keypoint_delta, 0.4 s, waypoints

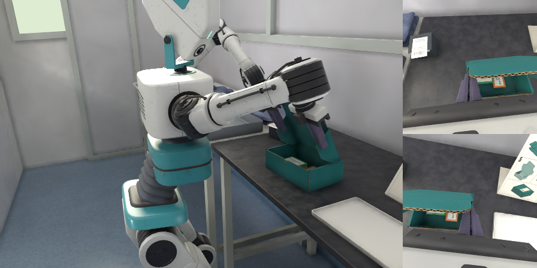R 380 419 1054, 43 88 21, 39 3 -92, 2. L 290 419 1244, 46 86 23, 48 -2 -88, 2. Base. Camera 575, -2 32 95, 100 5 0

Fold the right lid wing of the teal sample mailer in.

R490512495507490520519492491 L491510497505495505509496497 B500500500
